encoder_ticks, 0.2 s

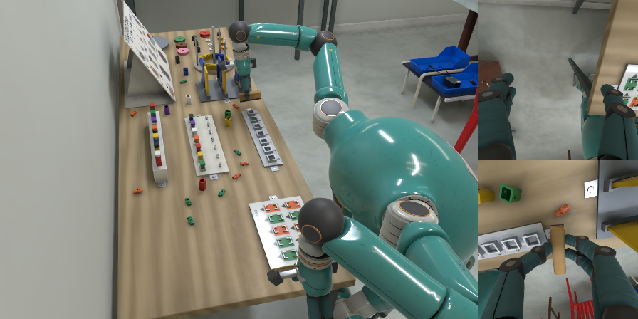R joints 115 136 -70 105 -68 106 -82, 306 -556 865, -12 1 -99, -14 -99 1, 14, tips 0 -16 145, 12 15 147, -12 16 146. L joints 135 110 -64 119 -60 112 -44, 388 361 914, -1 0 -100, 0 -100 0, 126, tips 0 75 145, 12 -74 147, -12 -74 147. Torso joints 229. Base. Camera 608 800 1640, -16 -77 -61, -98 20 0
3358,3598,1250,3243,1279,3257,1120,14,0,-16,145,12,15,147,-12,16,146,3585,3302,1317,3396,1362,3319,1545,126,0,75,145,12,-74,147,-12,-74,147,229,0,0,2048

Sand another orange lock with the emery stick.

3359,3599,1249,3245,1277,3257,1109,0,0,9,134,12,-7,137,-12,-4,137,3585,3302,1317,3396,1361,3319,1545,126,0,75,145,12,-74,147,-12,-74,147,229,0,0,2048
